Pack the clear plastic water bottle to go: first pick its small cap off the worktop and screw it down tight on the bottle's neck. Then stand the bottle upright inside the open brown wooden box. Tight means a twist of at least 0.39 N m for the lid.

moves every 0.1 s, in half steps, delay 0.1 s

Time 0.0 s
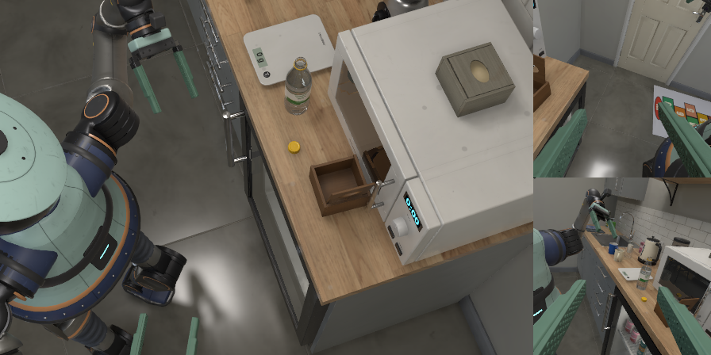C567 R459801311510515598599489492080e402841251 L455811422538549422424469443080e407845491

hold
R505502507500502500500 L507506502503496503500
R511506517498504501500 L519516506506488510496
R520512535495508504500 L539534513512476521500
R532518556493512505500 L561552520520462529494
R542524572491516505500 L578564524526450535500
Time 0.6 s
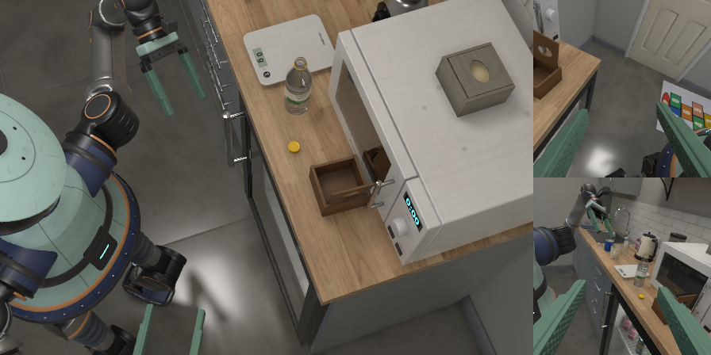C567 R462803317514517598599491487080e403841251 L461816423542559431436465432072e406842492

R547526578492518507500 L588572528529440536496
R548528580492518507500 L592574529527434532500e541416508
R549528584492520507500 L594574533529430530496
R551528583492520507500 L594570533528428522500
R549528584491520505500 L593570531525428516496
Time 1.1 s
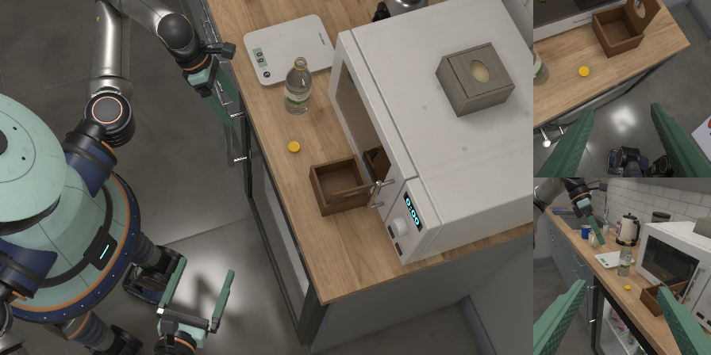C567 R475810339528526592596496472080e410840255 L485836431545586476496476403064e414820494

R548528582493520505500 L592568527516432509500
R548528582494522507500 L593566524505436502497
R548528582494522507500 L589570520493442505500
R548526582493520505500 L585574515484446508496
R550528581493522505500 L571586512479448519500
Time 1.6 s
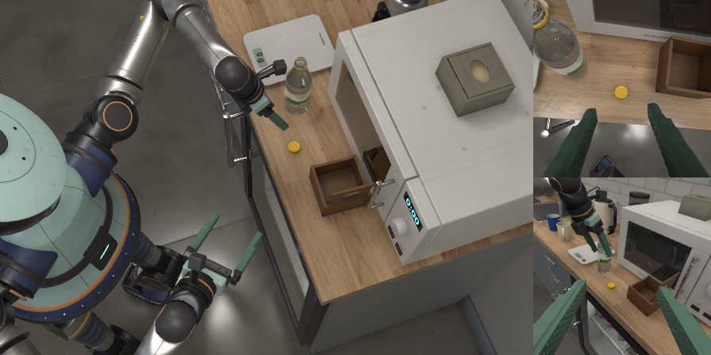C567 R489818361543534584589499455080e421833263 L510856437539592507553484417053e442817489

R550528580494522507500 L550596507479448529496
R547526578494520507500 L529600504481448535500
R544524571493520505500 L513596499484454536500
R534520556494516502500 L501578497488464530500
R523514538498512501500 L497552499493476520500
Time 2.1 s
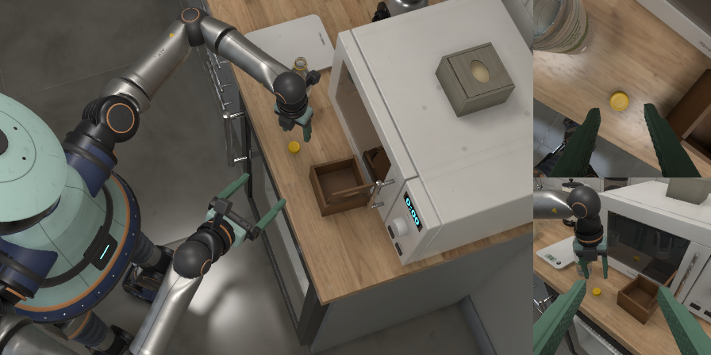C567 R501825382555541572580500440080e433824280 L519882439507600502588495452049e458831482

R513506518 L497528499497486510500e507504495
hold
R502500499
hold
L500500500
L499504498
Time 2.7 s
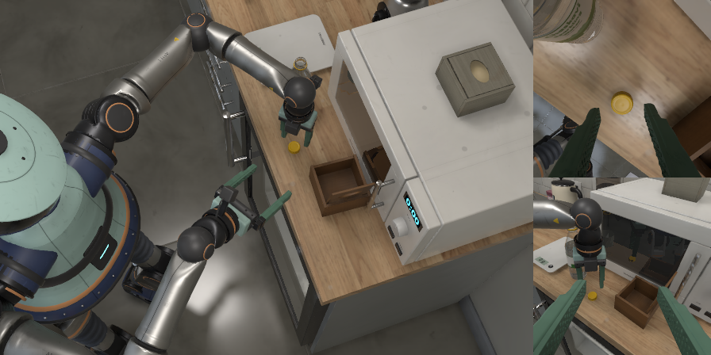C567 R504826386558542570577500437080e436823285 L519887439500600500592500460049e460833480

L497512497
L497522497
L499532496
L498536494
L499534496
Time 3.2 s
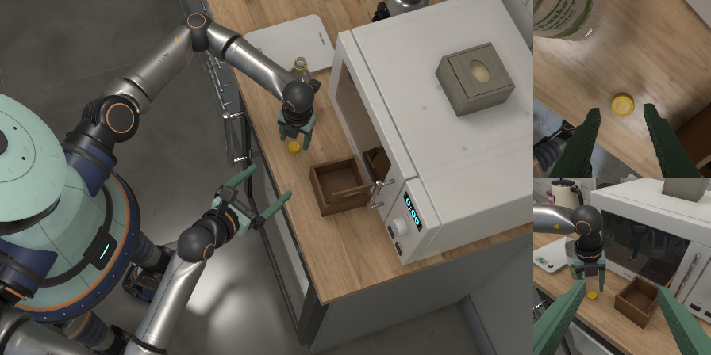C567 R504826386558542570577500437080e436823285 L518892438500600500592500460049e460834480

L499526498
L500516500
L500508500
hold
hold
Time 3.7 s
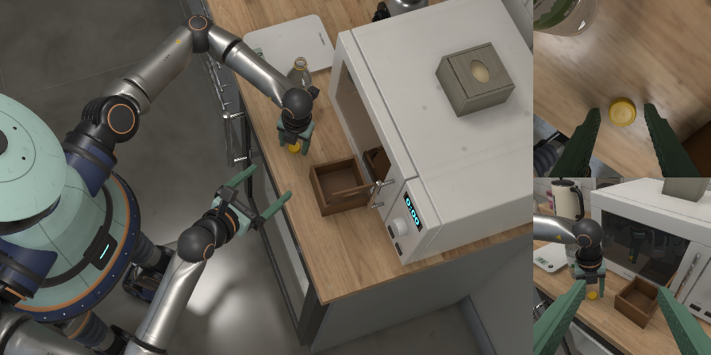C567 R504826386558542570577500437080e436823285 L518898437500600500592500460049e460835480

L500500500500500500460
L500500500500500500460
L500500500500500500460
L500500500500500500463
hold
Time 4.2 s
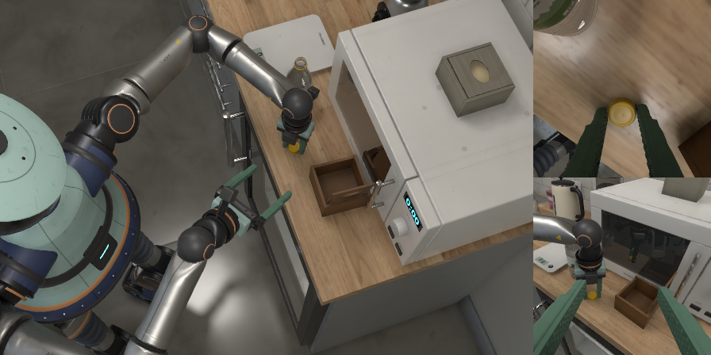C567 R504826386558542570577500437080e436823285 L518898437500600500592500460031e460835480

hold
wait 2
L500488500
L500474500
L500454500
L498436501
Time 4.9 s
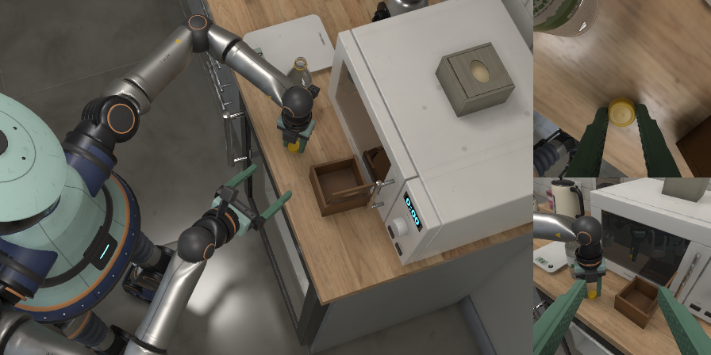C567 R504826386558542570577500437080e436823285 L518895437501600500592500460030e460834480

L500422500
L500416500501498502500
L499410496501490502500
L500410494500484500500
L499424492500480500500
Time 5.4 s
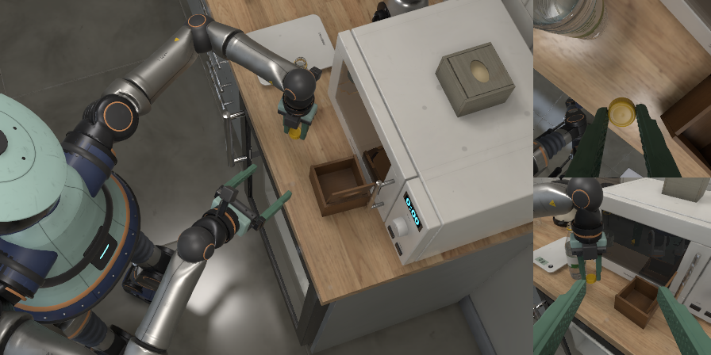C567 R504826386558542570577500437080e436823285 L518874437500600500593500463030e463833479

L499440492500478500500
L498450490500478500500
L498452490500480500500
L499450492500478500500
L500450496498476501500
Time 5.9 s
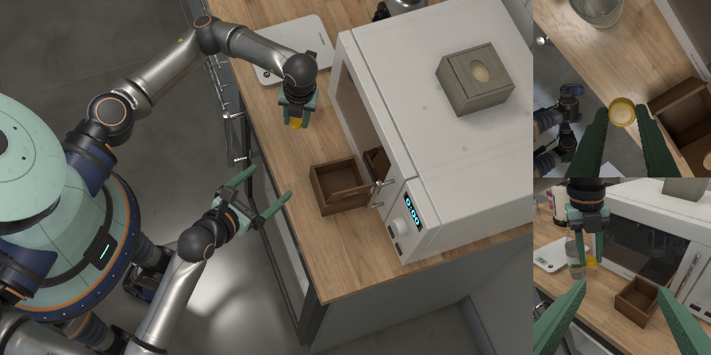C567 R504826386558542570577500436080e436823285 L518857434500600500598500482030e467827475

L500450496498476501500
L499450496500478500500
L500448500500476500500
L501444513500470500500
L501440525500466500500
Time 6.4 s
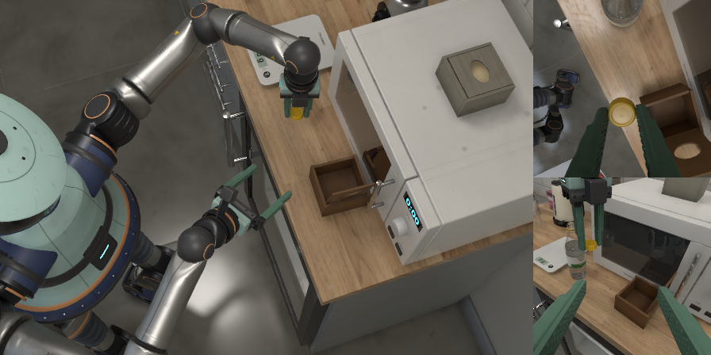C567 R504826386558542570577500437080e436823285 L518843433500600500600500504030e467814474

L501442542500462500500
L503454570500454500500
L504472595500448500500
L506498605500446500500
L506524600502448499500
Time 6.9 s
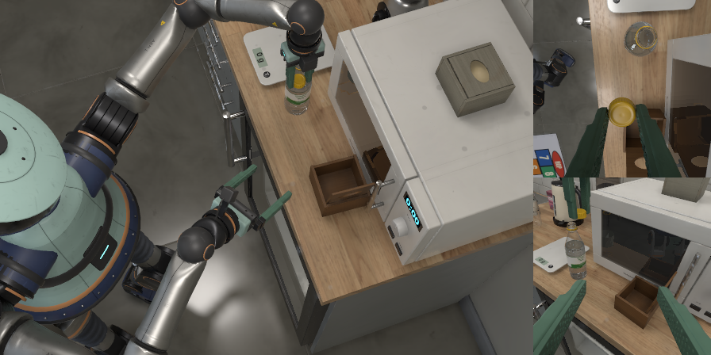C567 R504826386558542570577500437080e436823285 L518829449500600499590501543030e460802476

L505546580503452501500
L504556554503458501500
L502548527502470499500
L502534510502482499500
L501518502
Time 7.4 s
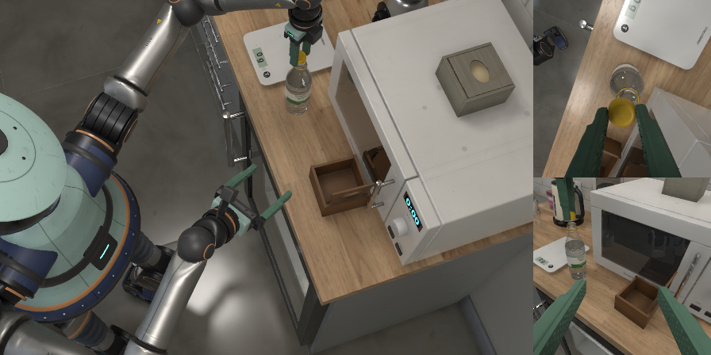C567 R504827386558542570577500437080e436823285 L519840468500600500565500576030e456811482

hold
L500500500500500500500
hold
hold
L503502501e502506499
L503504503e504506499
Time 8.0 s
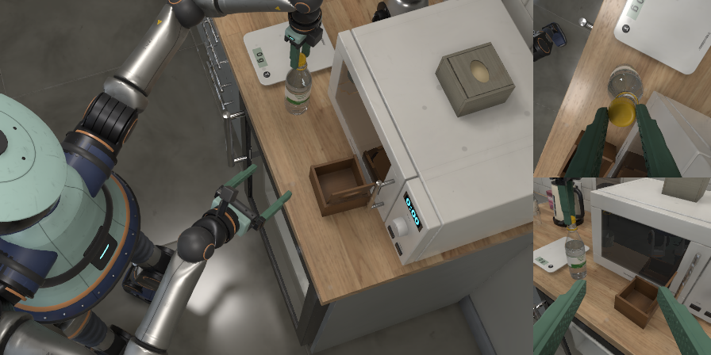C567 R504826386558542570577500437080e436823285 L519842468500600500562500578030e456812482

L504506505e502504499
L505504502e502504499
L503504501e504508500
L501504502
L500506500
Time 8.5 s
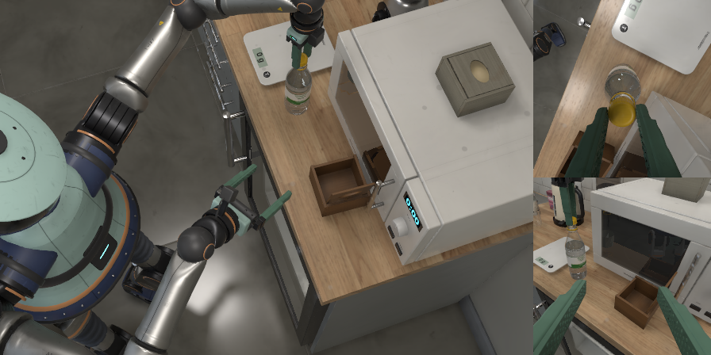C567 R504826386558542570577500437080e436822285 L520843469500600500562500578030e457814482

hold
L500502500
L500502500
L500502500
L500504500
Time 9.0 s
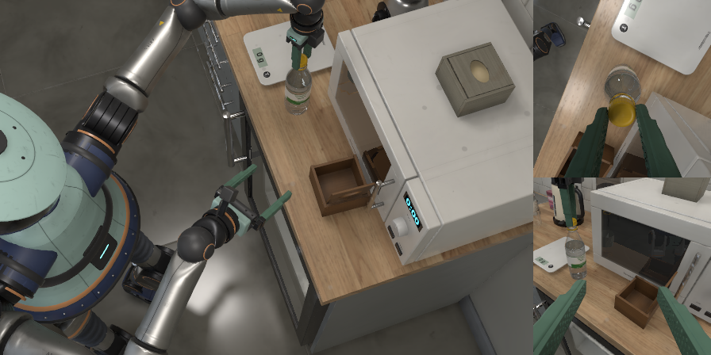C567 R504826386558542570577500437080e436822285 L520844469500600500562500578030e457814482

hold
L500504500
L500504500
L500504500
L500504500e500510500
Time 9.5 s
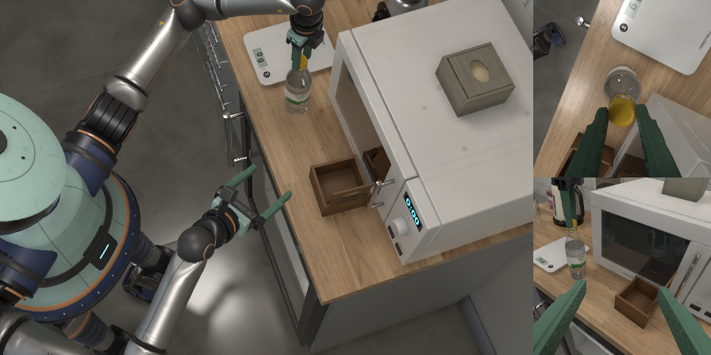C567 R504826386558542570577500437080e436822285 L520845469500600500562500578030e456815482

hold
hold
hold
L500500500500506500500
L500502500500528500500
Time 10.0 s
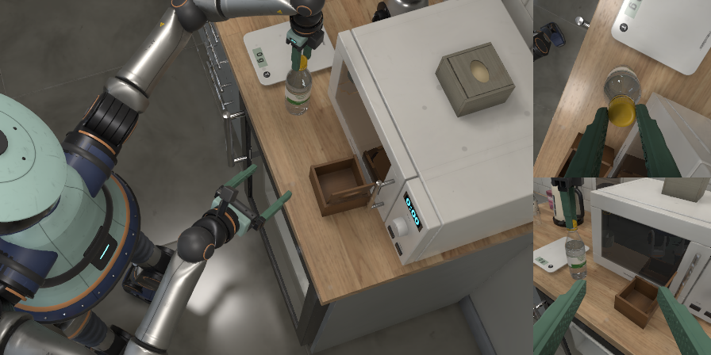C567 R504826386558542570577500437080e436823285 L520845469500600500563500578030e457816482

L500504500500552500500
L500504500500572500500
L500504500498586501500
L501504502498592501500
L501504502497594499500
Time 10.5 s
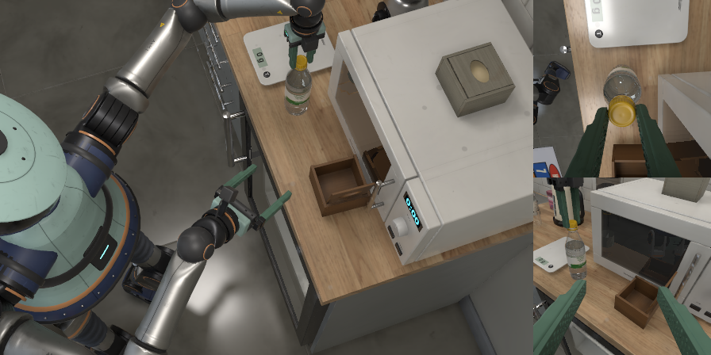C567 R504826386558542570577500437080e436823285 L520846469500600500596500528031e457816482

L498504501497592499500
L498506501500594500500
L500504500500594500500
L500504500498592501500
L500504500498592501500
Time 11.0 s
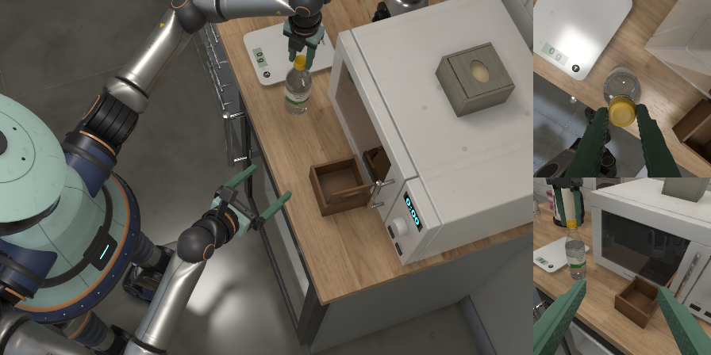C567 R504826386558542570577500437080e436823285 L520846469500600500583500444031e457817482

L500504500498592501500
L501504502498594501500
L501504502498594501500
L499506503498594501500
L498506501501592502500
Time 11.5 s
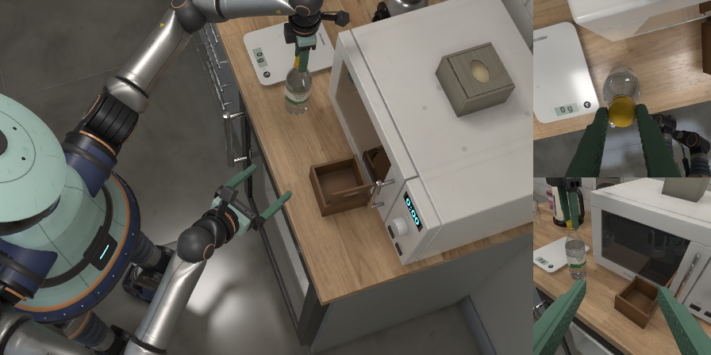C567 R504826386558542570577500437080e436823285 L520846469501600500511500401031e457818482

L500504500501592502500
L501504502501594502500
L501506502501594502500
L501506502501594502500
L501506502499594503500
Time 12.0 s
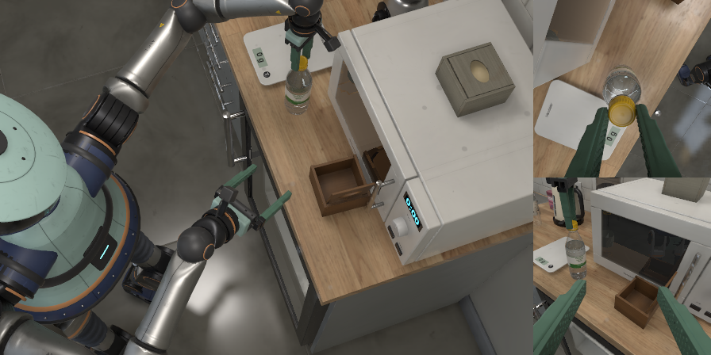C567 R504826386558542570577500437080e436823285 L520846469501600500431501428031e457818482

L501504502499592503500
L501504502500594500500
L500506500500594500500
L500506500500586500500
L501504502501570502500
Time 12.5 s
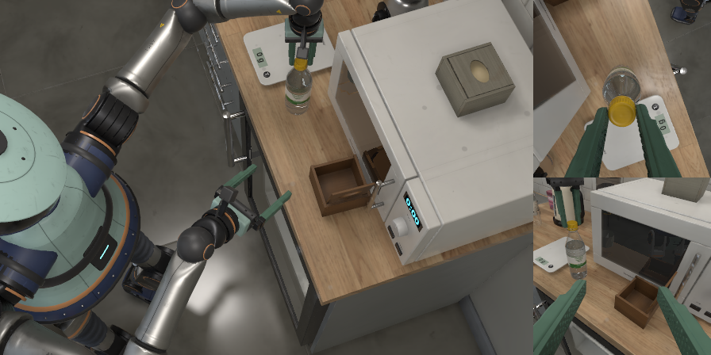C567 R504826386558542570577500437080e436823285 L520846469501600500400501506030e457818482

L501504502501550502500
L500504500500524500500
hold
hold
L500490494
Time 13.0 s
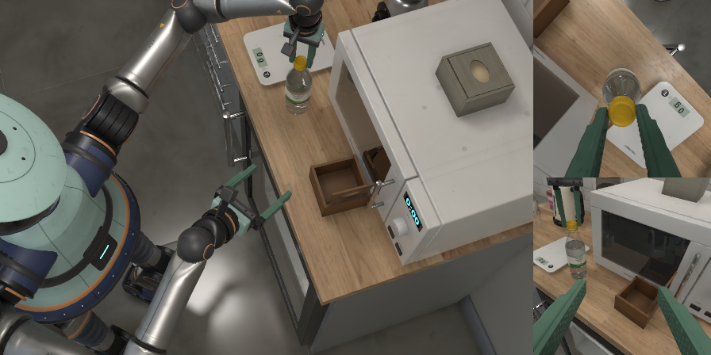C567 R504826386558542570577500437080e436823285 L520846469500600500406501535030e457818482

L499478485501494502500
L500454466500488500500
L497436448500484500500
L496428427499480498500
L494434412500478500500
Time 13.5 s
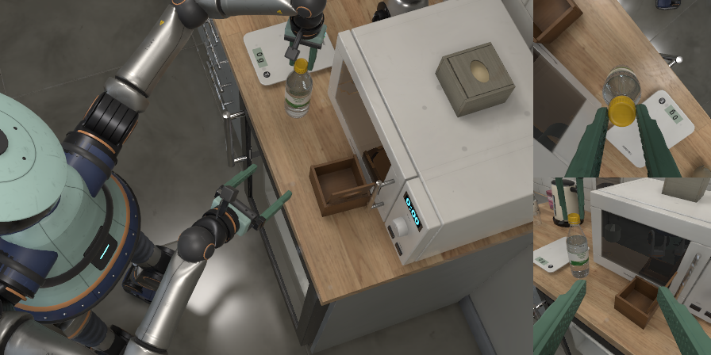C567 R504826386558542570577500437080e436823285 L520836460500600500403500526030e458810480

L495444403500478500500
L495454397500478500500
L495466393499478498500
L495476391499478498500
L495486391500478500500
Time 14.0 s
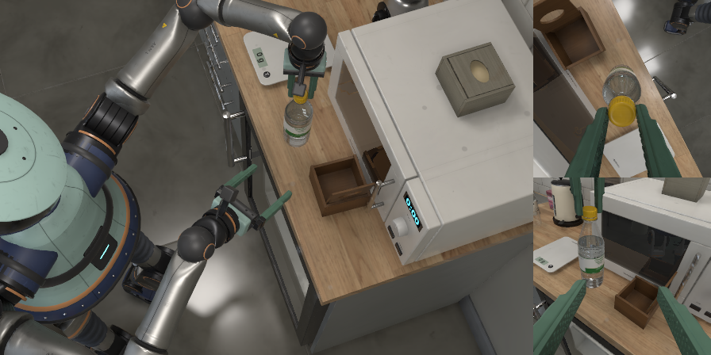C567 R504826386558542570577500436080e436823285 L519824432500600500400500505030e463795469

L495494393500478500500e518460446
L496500399499478498500e515466449
L494504412499480498500e514476454
L496504439497486499500e511486468
L499504464498492501500e507492480
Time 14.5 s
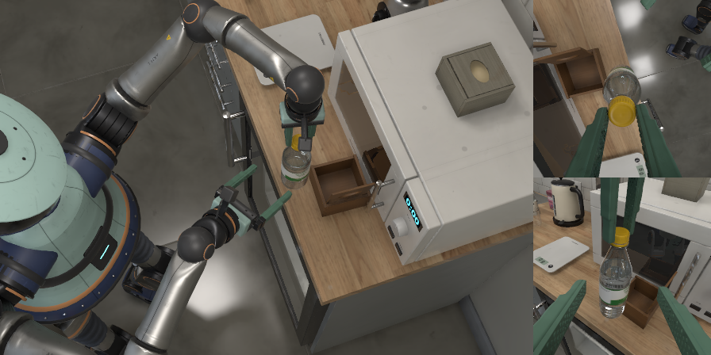C567 R504827386558542570577500437080e436823285 L517824405500600500401500486030e468786455

L501502485e503496490
hold
hold
hold
hold
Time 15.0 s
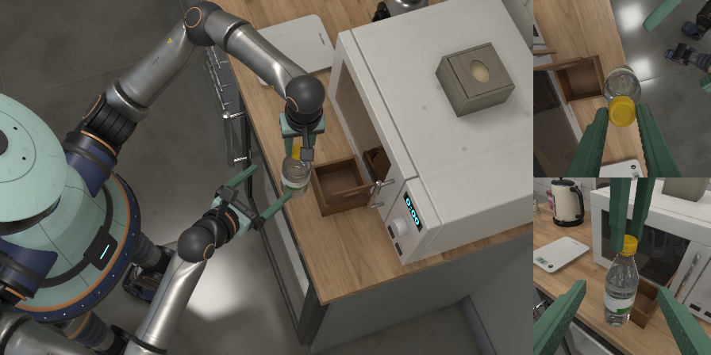C567 R504827386558542570577500437080e436823285 L517825402500600500401500484030e469785452

R504510505
R508524510
R514546520
R524564529
R532572539
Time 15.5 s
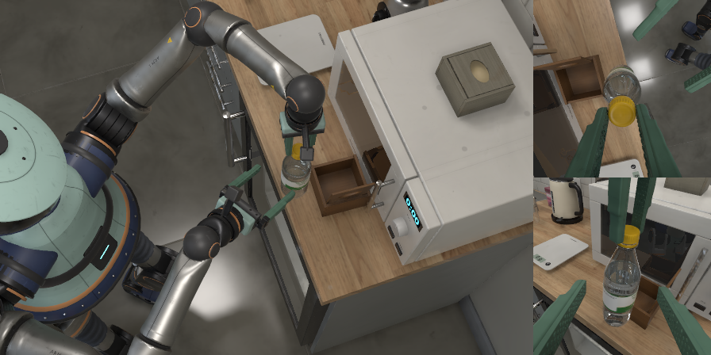C567 R507834389558542570577500437080e437825287 L517825402500600500401500484030e469785452

R537570546
R541562551
R543550550
R536536544
R527520532
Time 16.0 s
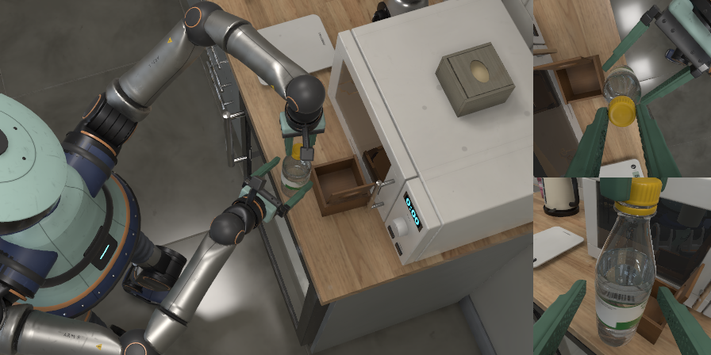C567 R518851402557542570577500437080e441834302 L517825402500600500401500484030e469785452

R516510520
R507504508
R503502503
hold
hold
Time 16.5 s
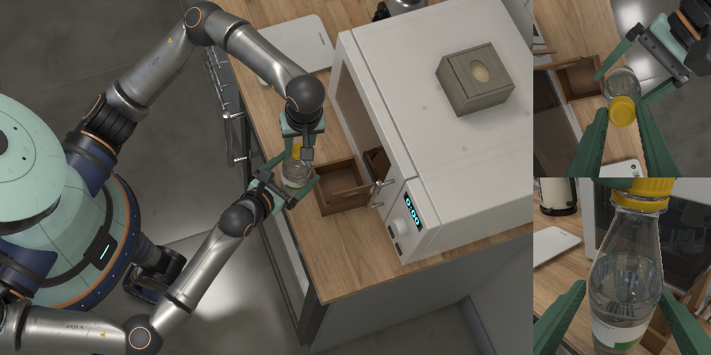C567 R521853406558542570577500437080e442835309 L517825402500600500401500484030e469785452

R497498499500500500462
hold
R500500500
hold
hold
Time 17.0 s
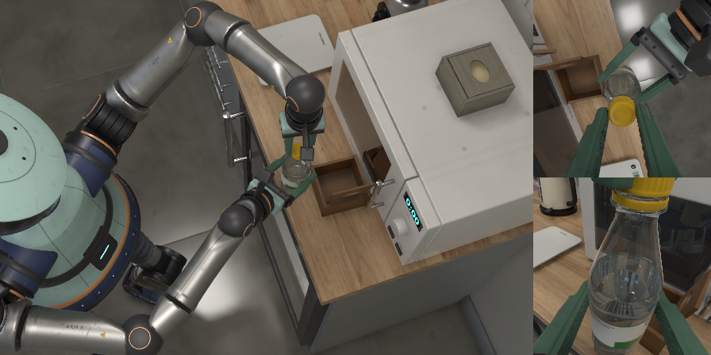C567 R521853406558542570577500436062e442835309 L517825402500600500401500484030e469785452

hold
R500500500500500500490
R500500500500500500490
R500500500498500501490
hold
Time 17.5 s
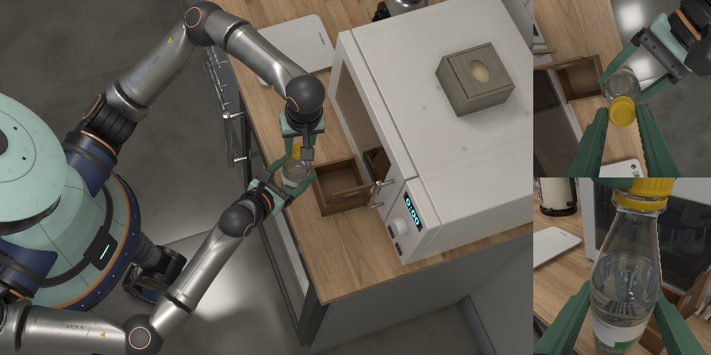C567 R521853406558542570577500436061e442836309 L517825402500600500401500484030e469785452

hold
hold
L499496498500520500500
L499496498500538500500
R498500501500500500500 L497498499500546500500
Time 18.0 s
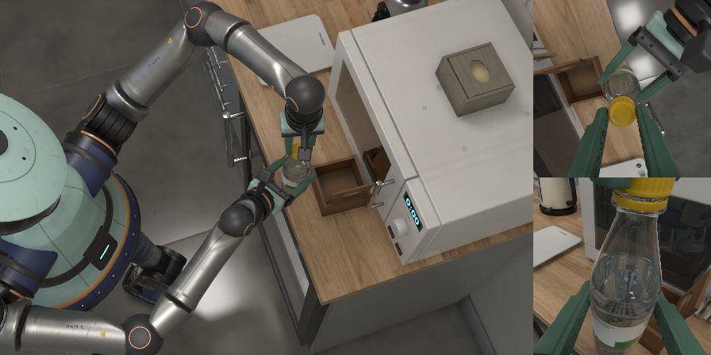C567 R521853405558542570577500436061e442835309 L517825402500600500400500494030e470785452

L497498499500546500500
L500496500498548501500
L500496500498546501500
L498498501500536500500
R500500500500500500500 L500498500500496500500
